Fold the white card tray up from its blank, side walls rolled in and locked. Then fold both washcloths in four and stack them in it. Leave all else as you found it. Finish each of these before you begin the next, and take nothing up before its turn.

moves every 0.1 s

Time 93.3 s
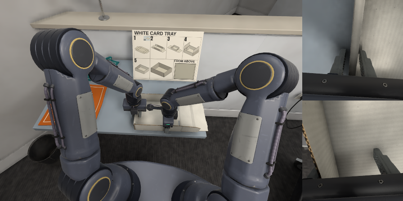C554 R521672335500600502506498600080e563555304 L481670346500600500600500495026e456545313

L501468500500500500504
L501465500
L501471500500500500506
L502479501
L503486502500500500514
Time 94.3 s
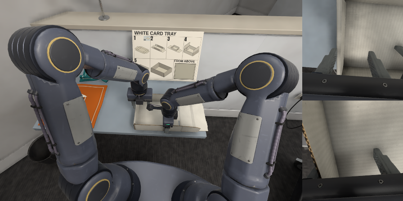C554 R521672335500600502506498600080e563555304 L490653349500600500600500495060e455540305

R502494494 L506506501
R503492494 L500507500
R505493495499499500497 L500506499
R508495497
R512498498
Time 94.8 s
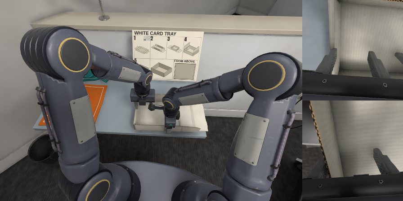C554 R523670332500600500505500600079e566553302 L492655350500600500600500495060e457541307

R517499496500500500497 L500499499
R521499495500500500497 L502495499
R526499495 L509496498
R531499495 L515501498
R536499495 L511509498
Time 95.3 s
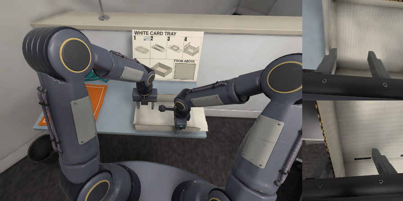C554 R536669330500600500505500600074e574551297 L495655350500600500600500495060e459541307

R539500495500500500496 L504517499
R543500495 L501524499
R543499495 L501529499
R527499496 L500527499
R508500498 L499522499
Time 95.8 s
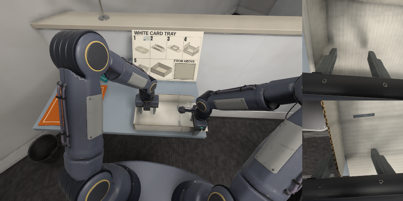C554 R556669328500600500505500600070e585549289 L496668349500600499600500495060e464547314

L499516499
L500511499
L500507499
R500499500 L500505500
R503500505 L500506500
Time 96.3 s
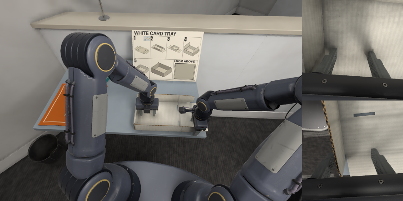C554 R556669328500600500505500600070e586549289 L496672350500600500600500495060e467549317

R506500510
R504500513
R500499514
R497499516
R495499517
